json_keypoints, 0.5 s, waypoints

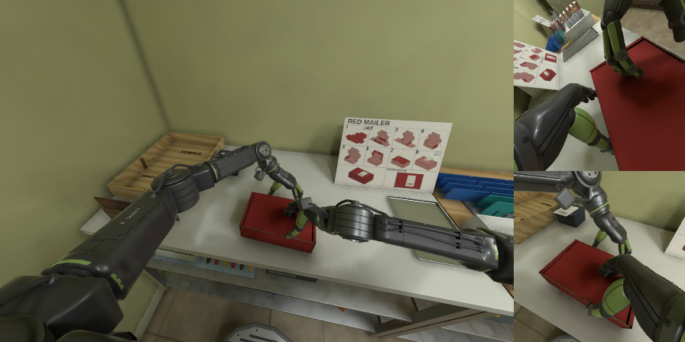R 418 -27 99, -10 48 -87, 99 10 -7, 65, tips 15 6 124, 21 86 125, 4 87 125, -12 96 121, -27 89 109. L 557 -8 47, -9 0 -100, 1 100 0, 96, tips 15 12 123, 21 -105 124, 4 -106 126, -13 -107 122, -28 -103 103. Base. Camera 107 15 580, 74 14 -66, 18 -98 0
{"right": {"points": [430.0, -85.3, 202.8, 375.1, -31.4, 101.3, 459.9, -23.1, 95.8], "thumb": [15.1, 6.0, 124.0], "index": [21.2, 85.7, 125.2], "middle": [3.9, 87.1, 125.4], "ring": [-11.5, 96.5, 121.2], "little": [-27.4, 89.0, 109.2]}, "left": {"points": [568.1, -8.6, 166.1, 557.7, 49.6, 46.7, 556.9, -66.4, 46.5], "thumb": [15.4, 12.4, 122.9], "index": [21.0, -105.2, 124.4], "middle": [4.3, -106.1, 125.5], "ring": [-12.8, -107.0, 122.0], "little": [-27.6, -102.9, 103.0]}, "base": [0.0, 0.0, 0.000]}

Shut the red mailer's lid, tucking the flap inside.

{"right": {"points": [431.8, -85.1, 196.2, 371.1, -30.8, 97.2, 460.3, -22.0, 88.3], "thumb": [14.9, 4.1, 124.1], "index": [21.2, 89.4, 125.1], "middle": [4.0, 88.8, 124.6], "ring": [-12.6, 84.9, 121.8], "little": [-27.7, 91.8, 108.5]}, "left": {"points": [567.9, -8.6, 166.2, 557.6, 49.7, 46.8, 556.9, -66.3, 46.5], "thumb": [15.2, 12.1, 123.0], "index": [21.0, -105.4, 124.5], "middle": [4.3, -106.3, 125.5], "ring": [-13.1, -107.0, 121.7], "little": [-27.8, -103.8, 102.3]}}
